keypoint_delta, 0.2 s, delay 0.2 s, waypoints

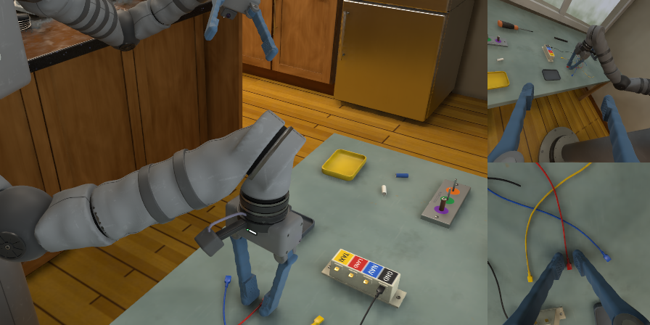R 24 555 530, -2 100 -1, -78 -1 63, 17. L -3 314 977, 11 44 -89, -86 -40 -30, 124. Camera 571, 0 52 86, 100 0 0

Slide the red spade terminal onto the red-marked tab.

R503507503502499499502500499
